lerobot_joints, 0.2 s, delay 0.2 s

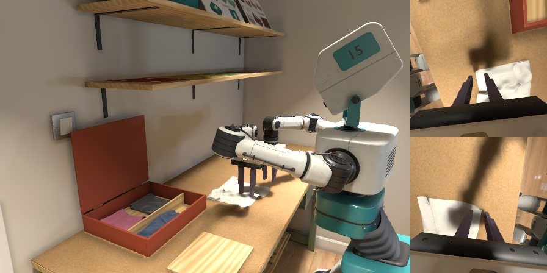R joints 91 30 -83 107 94 -97 -14, 410 -93 67, -1 -1 -100, -100 -4 1, 34. L joints 109 33 -103 109 104 -82 -10, 409 110 68, 0 0 -100, 99 11 0, 35. Torso joints 255. Base. Camera -179 1092 596, 62 -75 -25, -77 -63 -1
{"right_j1.pos": 91.5, "right_j2.pos": 29.7, "right_j3.pos": -83.2, "right_j4.pos": 107.1, "right_j5.pos": 93.7, "right_j6.pos": -97.4, "right_j7.pos": -14.5, "right_grip.pos": 27, "left_j1.pos": 108.5, "left_j2.pos": 32.6, "left_j3.pos": -103.0, "left_j4.pos": 109.3, "left_j5.pos": 104.1, "left_j6.pos": -82.4, "left_j7.pos": -9.9, "left_grip.pos": 27, "t1.pos": 255.3, "forward.pos": 0.0, "left.pos": 0.0, "turn_left.pos": 0.0}

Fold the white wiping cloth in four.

{"right_j1.pos": 90.8, "right_j2.pos": 30.7, "right_j3.pos": -83.5, "right_j4.pos": 107.8, "right_j5.pos": 92.8, "right_j6.pos": -97.0, "right_j7.pos": -18.2, "right_grip.pos": 27, "left_j1.pos": 108.2, "left_j2.pos": 32.2, "left_j3.pos": -103.4, "left_j4.pos": 110.6, "left_j5.pos": 103.8, "left_j6.pos": -81.8, "left_j7.pos": -5.0, "left_grip.pos": 27, "t1.pos": 255.3, "forward.pos": 0.0, "left.pos": 0.1, "turn_left.pos": 0.0}
